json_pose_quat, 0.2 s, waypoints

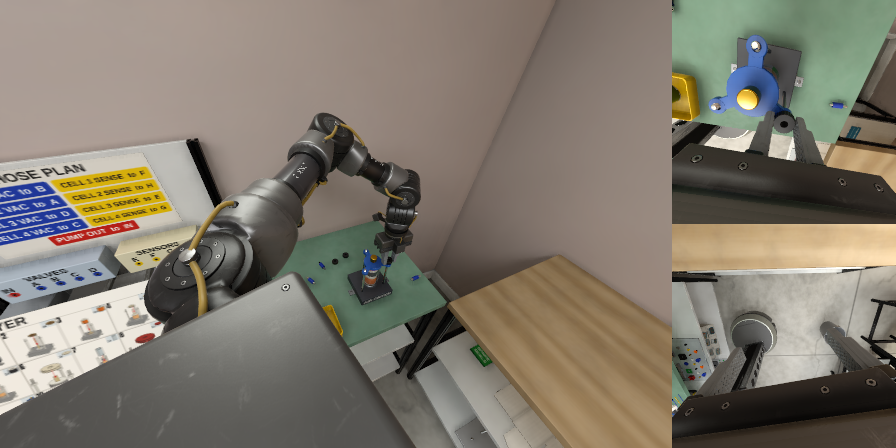R 423 -471 1320, 0 0 -100, 0 -100 0, 110. L 533 391 1033, 0 0 -100, 97 -25 0, 27. Head 56 41. Camera 99 71 1634, 42 63 -65, 83 -56 0
{"right": {"position": [0.423, -0.471, 1.320], "rotation": [0.000, -1.000, 0.000, 0.001], "gripper": 0.110}, "left": {"position": [0.533, 0.391, 1.033], "rotation": [0.001, 0.789, 0.614, -0.002], "gripper": 0.027}, "head": [0.979, 0.713]}

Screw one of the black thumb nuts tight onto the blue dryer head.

{"right": {"position": [0.422, -0.472, 1.320], "rotation": [0.000, -1.000, 0.001, 0.000]}, "left": {"position": [0.532, 0.391, 1.036], "gripper": 0.000}}
